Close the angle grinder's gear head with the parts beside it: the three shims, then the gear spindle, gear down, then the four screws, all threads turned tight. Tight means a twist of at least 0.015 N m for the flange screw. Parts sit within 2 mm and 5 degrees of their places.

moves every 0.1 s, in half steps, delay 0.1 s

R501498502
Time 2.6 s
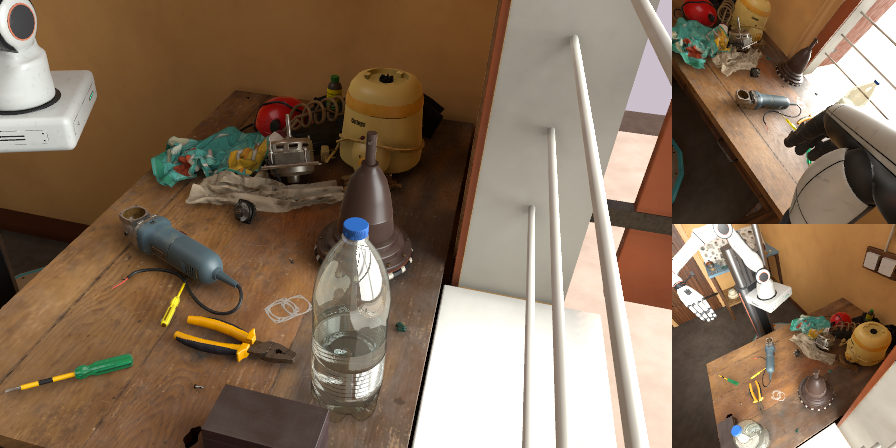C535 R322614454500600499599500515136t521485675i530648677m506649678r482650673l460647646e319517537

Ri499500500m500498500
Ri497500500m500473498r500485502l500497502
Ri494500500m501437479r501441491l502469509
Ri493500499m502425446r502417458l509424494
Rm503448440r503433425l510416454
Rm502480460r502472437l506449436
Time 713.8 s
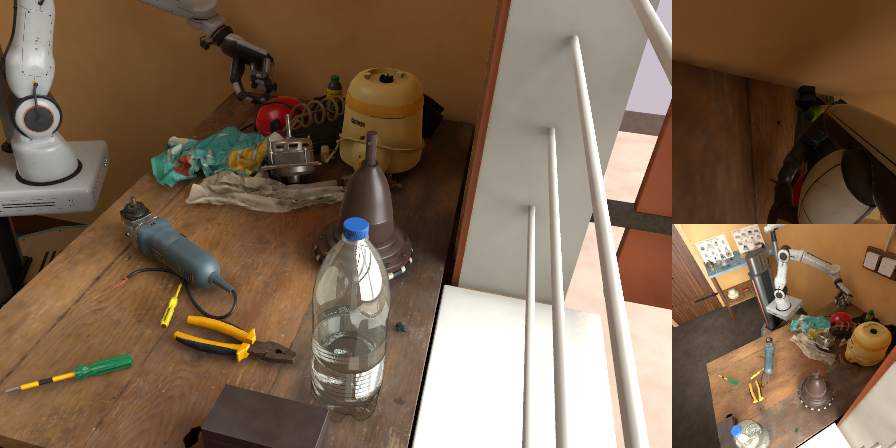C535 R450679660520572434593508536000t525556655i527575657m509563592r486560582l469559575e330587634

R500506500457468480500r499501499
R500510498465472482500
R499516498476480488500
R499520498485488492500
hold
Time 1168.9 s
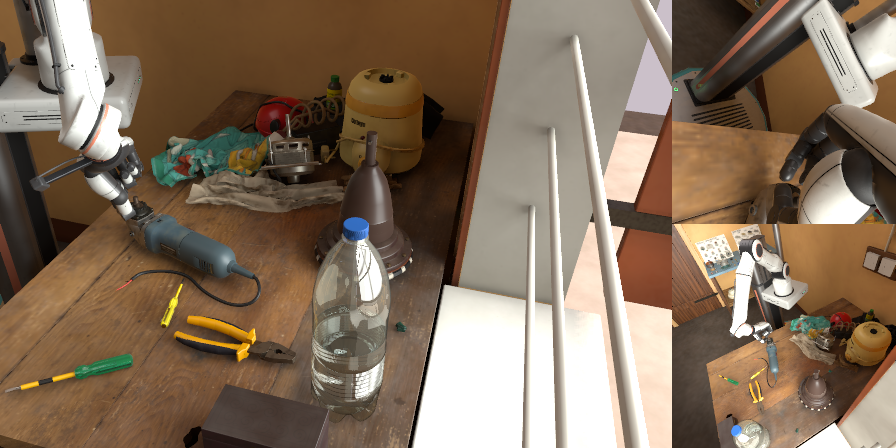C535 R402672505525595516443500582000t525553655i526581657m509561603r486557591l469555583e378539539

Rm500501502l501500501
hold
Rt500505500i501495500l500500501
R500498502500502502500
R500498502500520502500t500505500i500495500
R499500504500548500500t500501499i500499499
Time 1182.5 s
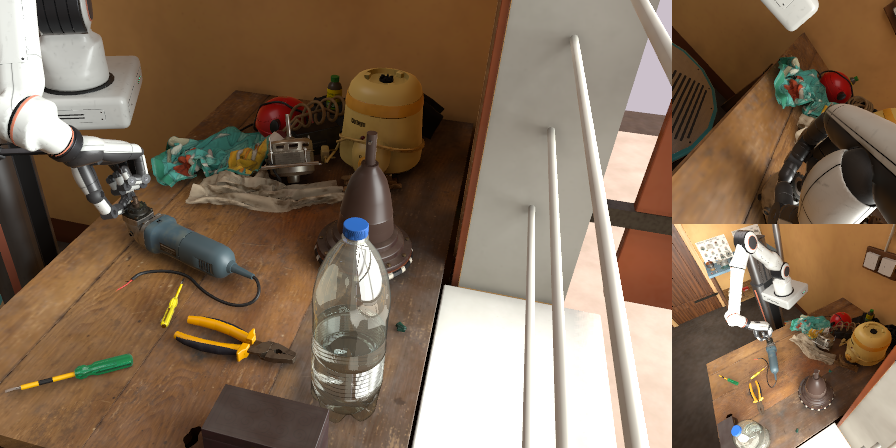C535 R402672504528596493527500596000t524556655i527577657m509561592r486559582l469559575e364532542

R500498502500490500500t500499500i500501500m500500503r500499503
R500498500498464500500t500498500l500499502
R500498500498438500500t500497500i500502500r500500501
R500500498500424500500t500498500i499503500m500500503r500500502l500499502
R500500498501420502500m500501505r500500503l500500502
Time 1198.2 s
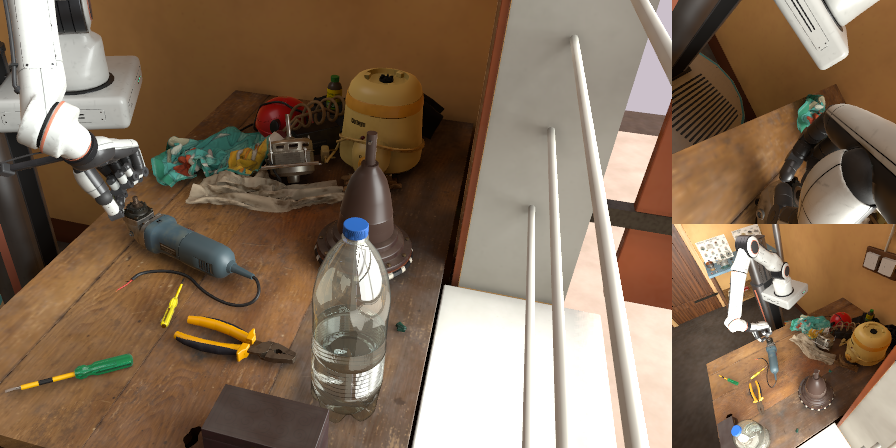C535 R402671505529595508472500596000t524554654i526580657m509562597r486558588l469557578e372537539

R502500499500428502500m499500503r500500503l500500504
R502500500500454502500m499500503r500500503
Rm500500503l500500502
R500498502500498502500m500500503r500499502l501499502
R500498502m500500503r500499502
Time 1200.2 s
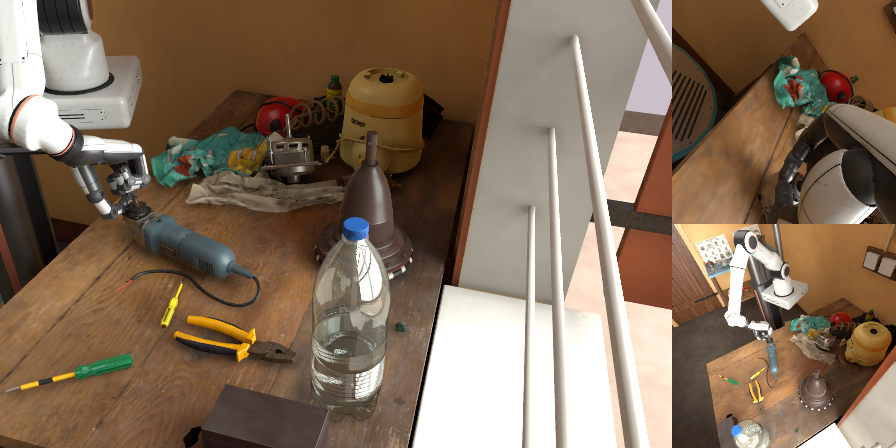C535 R402672505528596492527500596000t525556655i527577657m509562592r486558582l470559574e364532542

R498498501500492500500t500499500i500501500m500500503r500499503
R498498500500466500500t500498500
R500498500498438500500t500498500i500502500r500500501
R502500499500424500500m500500502r500500501l500499502
R502502499502422500500m500500503r499500504l501497504
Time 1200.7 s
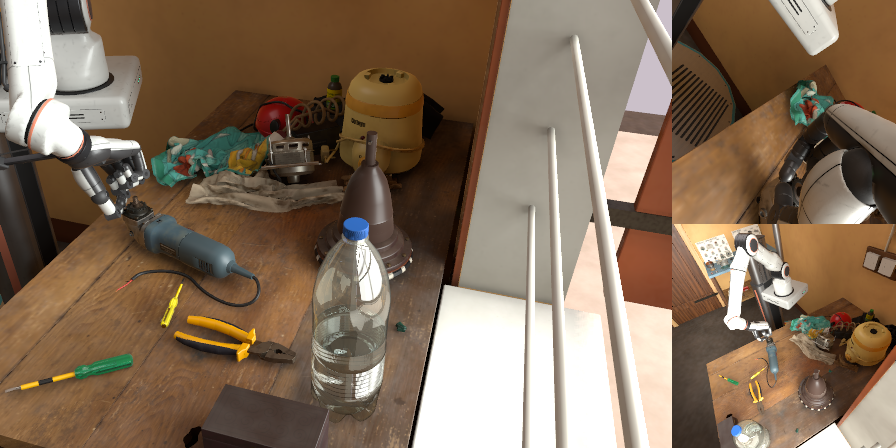C535 R402671505530595504487500599000t524554655i526579657m509562595r487557585l469558576e370536540

R501502496500422502500m500500507r499500506l501498504
R502500499500426502500i499500500m499500507r500500506l501498504
R502498500500454502500m499500506r500500503l500500502
R502500500500484502500r500500503l500500503
Rm500501502
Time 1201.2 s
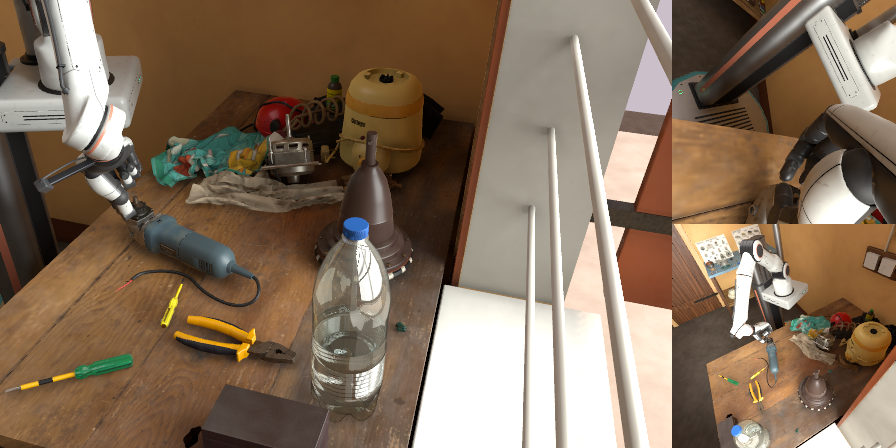C535 R402671505524595517441500581000t524554655i526580657m509561604r486557592l470556582e378539539

R500500502500500502500l500500502
Rt500503500i500497500
R499498504500502500500t500505500i501495500m500500501
R500498502500508500500i501494500m499500501
R499498504500534500500t500500499i501499499
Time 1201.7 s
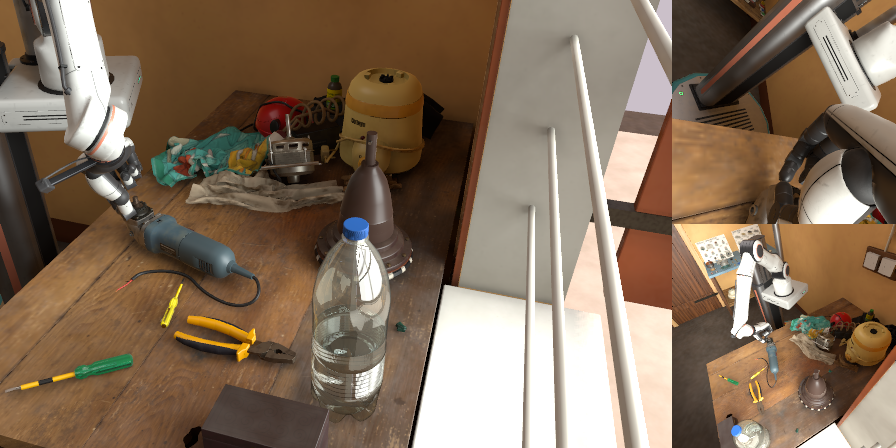C535 R402671505524596517443500582000t524556655i526578658m509561605r486557594l469555584e378539539

R499500506500562500500t501502498i501497497m500500499r500500499l501500499
R499498504498574500500t501504497i501495496m501500495r500500496l501501496
R499498504498580500500t501506497i500495497
R499496506500580498500m500500495r500500496l501501496
R499496504500574498500m500500495r500500496l501501497
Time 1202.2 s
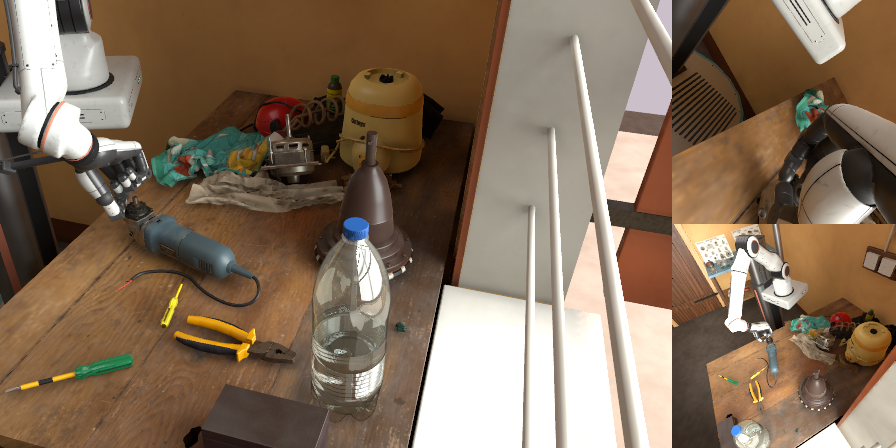C535 R402672505528596498508500600000t524556654i526578657m509562600r486557589l470557580e367534540

R500496502499544498500r500501496l501501497
R500496502m500500496r500501496l500501497
R500496502500502498500i501494497m500500496r500501496l500501497
hold
Rm500501496r499501496l500501497
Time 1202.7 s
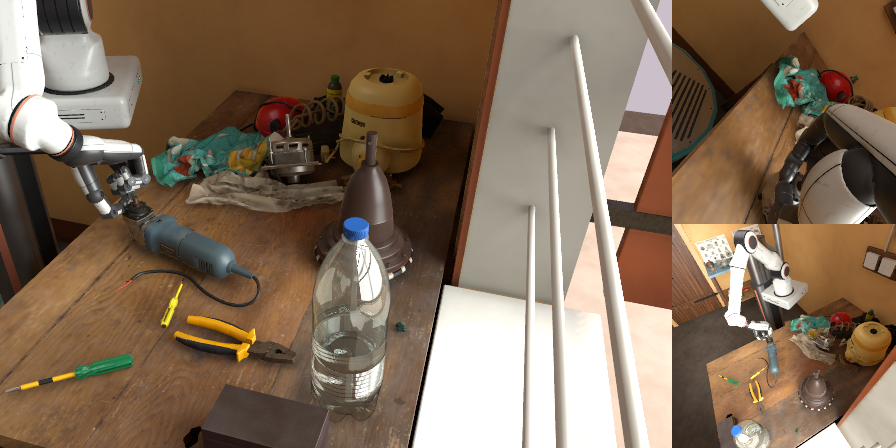C535 R402672505528596492527500596000t524556655i526578657m509562593r486558583l470558575e364532542

R500498502t501505498i501496498m500501498r500501498
R500498502500498500500t500502499i500499499m500500501r500500501l500500501
R500498502500490500500t500499500i500501500
R500498502500464500500t500498500i500501500
R500500500500438500500t500497500i500502500
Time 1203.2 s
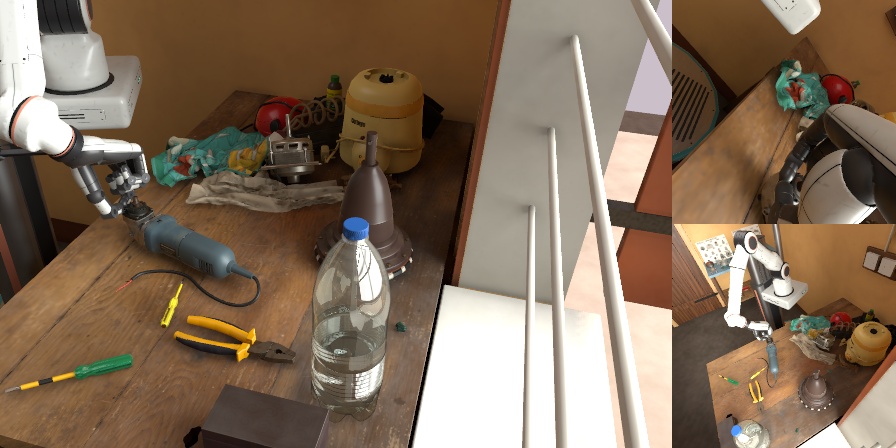C535 R402671505529596496515500599000t524555655i526578657m509562593r486558583l469559575e366533541

R502500499500426500500t500498500m500499504r500499503l500499502
R502500499500422502500m500500507r500500505l500500504
R500500498500420502500m500500505r500500505l501498506
R502502499500428502500m500500503r499501505l501498505
R502502500500454502500m500500503r500500503l501498504
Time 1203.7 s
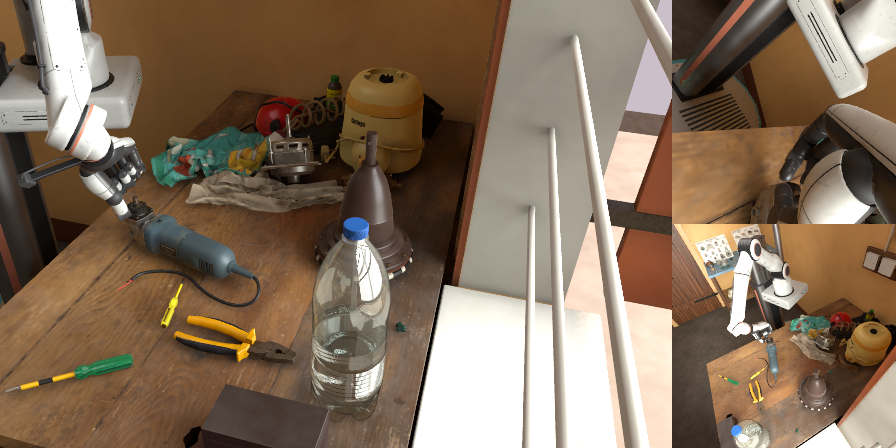C535 R402671505526595516446501584000t524553655i526580657m509561599r486558589l470556581e377539539

Rr500500503l500500502
Rm499500503r500500502l500500502
Rm499500503r500499502
Rm500500503
R500498500m500501503
Rt500505500i500494500
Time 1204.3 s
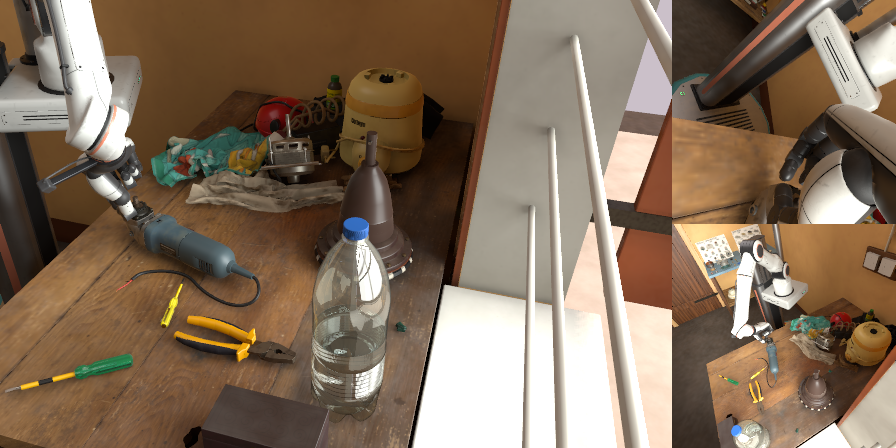C535 R402672505523596517440500580000t524553655i526580657m509561604r486557593l470556584e379539539

R500498502500502500500
R499498504500520500500i501495499
R499498504500550500500t500500499i500497498
R499500506500572500500t501503498i501495497m500500498r500500498l501500499
R499498506500578500500t501505497i501493496m500499495r500500496l501500496
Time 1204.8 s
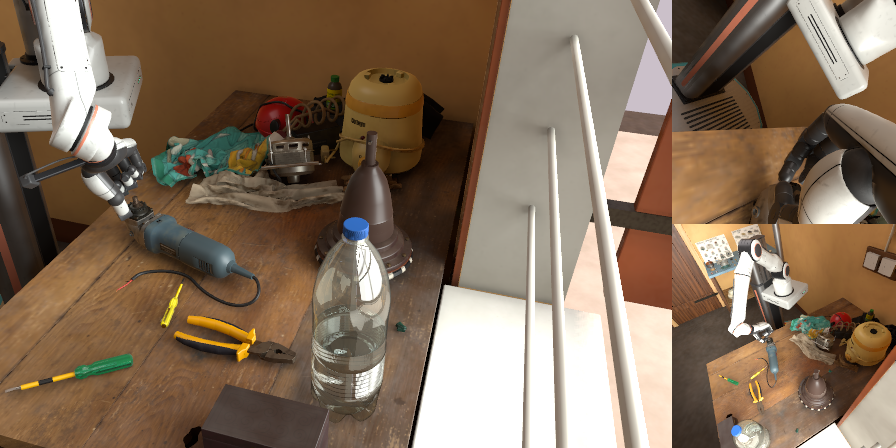C535 R402672505527596509470500596000t524556655i526577657m509562605r486557593l470556584e373538539

R499498506498578500500t501506497r500500496
R501498504499578498500m500500495r500500496l501501496
R501498504500560498500m500500495r500500496l501501496
R500498502500528498500m500500496r500501496
Rm500500496r500501496l500501497
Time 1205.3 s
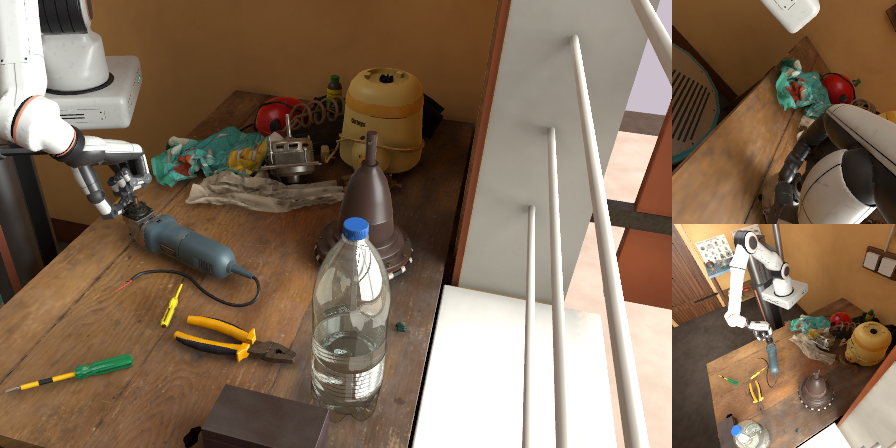C535 R402672505527596492527500596000t524555655i526577657m509561596r486557586l470557578e365532542

Rm500500496r499501496l500501497
Rm500500496r499501496l500501497
R500498502500498500500t500503498i500497498m500500499r500500499l500500499
R500498502500496500500t500499500i500501500m500500503r501499503l500499502
R500498502500478500500
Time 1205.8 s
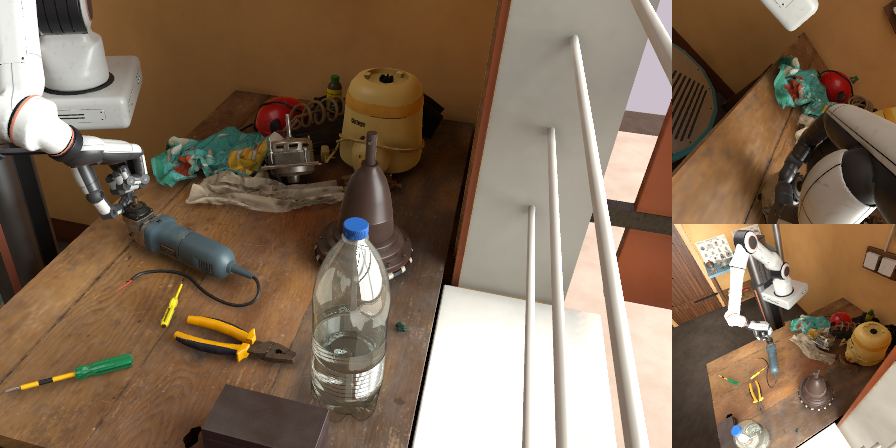C535 R402672505528596493526500597000t524555655i526577657m509561593r486557583l470558575e364532542

R500498500500448500500t500498500i500502500r500500502
R500500498500428500500t500498500i500503500m500500503r500500502l500500502
R500500498500422500500t500499500m500501505r500499503l500499505
R502500499500422502500m500501505l500499506
R502500499500418502500i500500499m499502505r499500503l501498504
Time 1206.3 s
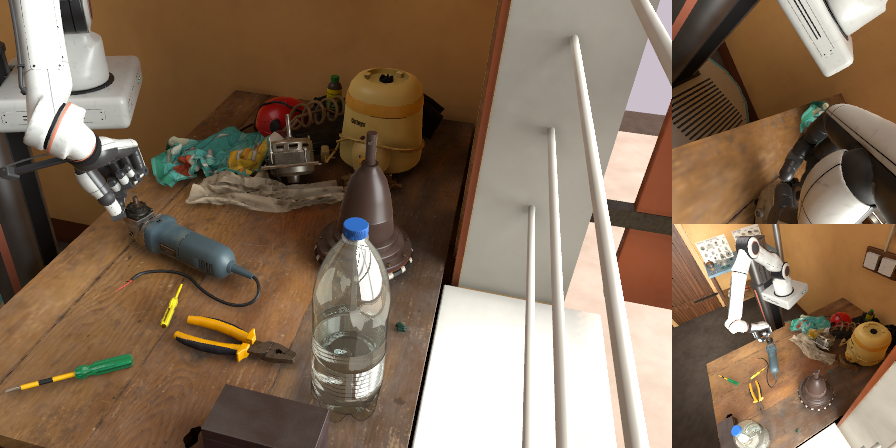C535 R402671505528595510465500594000t524553655i526581657m509562600r487556588l470556581e374538539

R502500499500436502500m500500503r499500503l500500502
R502502500500472502500m500500503r500500503l500500502
Rm500500503r500500503
R500498502500500502500m500500502
Rr500501502
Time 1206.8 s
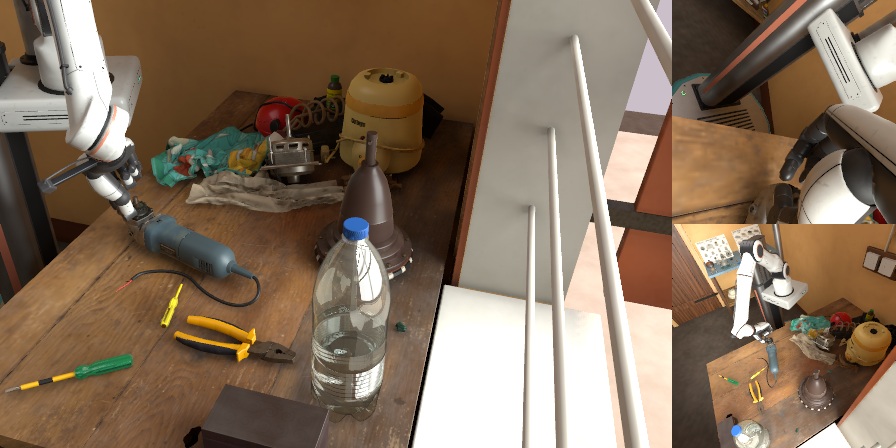C535 R402672505523596518440500580000t524553655i526581656m509562605r486556592l470556584e379539539

hold
Rt500505500i500495500m500500501
R500500502500504500500
R500500502500522500500t500505500i501495500
R499500504500550500500t500500499i500499499
R499500506500570500500t500502498i500496497m500500498r499500498l501500498
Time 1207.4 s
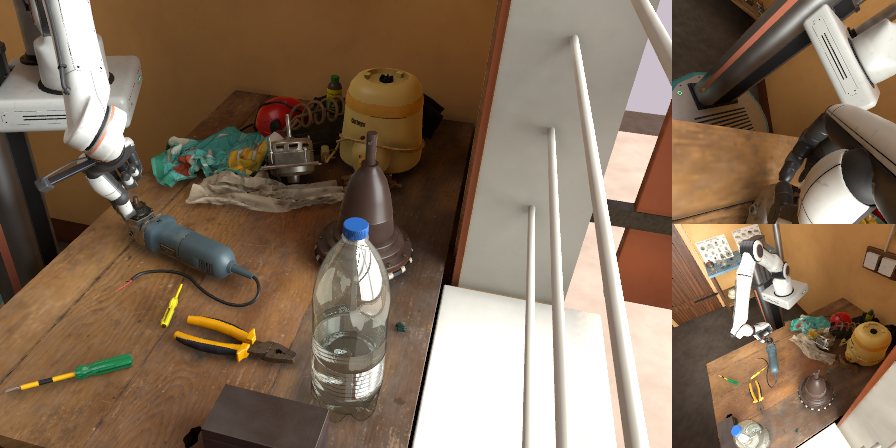C535 R402672505525596515450500587000t524557655i526578658m509562605r486557593l470556584e376539539

R499498506500578500500t501505497i501495497m500499495r500500496l501501496
R499496506499580498500i501495497r500500496
R499496506499580498500t501506497i501494497m500500495r500500496l501501496
R499496504500560498500m500500495r500500496l501501497
R499496504500528498500m500500496r500501496l500501497
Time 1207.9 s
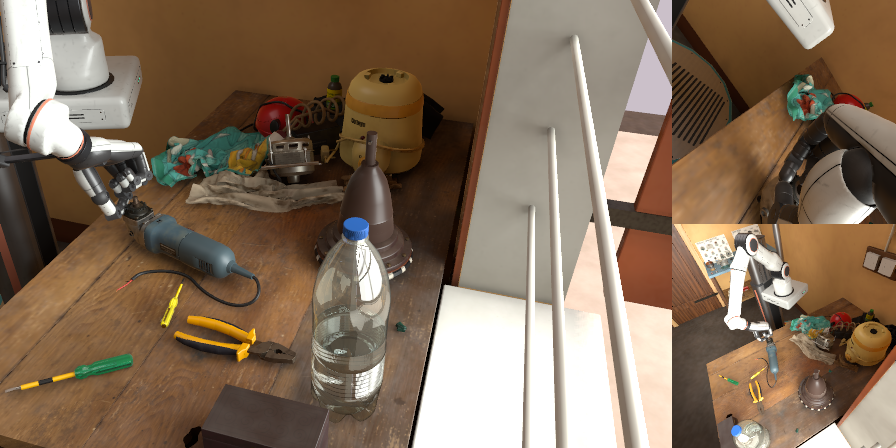C535 R402672505528596494520500598000t524556655i526577657m509561599r486557588l470557579e365532542

R500498502m500500496r500501496l500501497
Rm500500496r500501496l500501497
Rt501504498i501496498m500500496r499501496l500501497
R500498502500498500500t500502499i500498499m500500499r500500499l500500499
R500498502500496500500t499500500i500499500m500500503r500499502l500499502
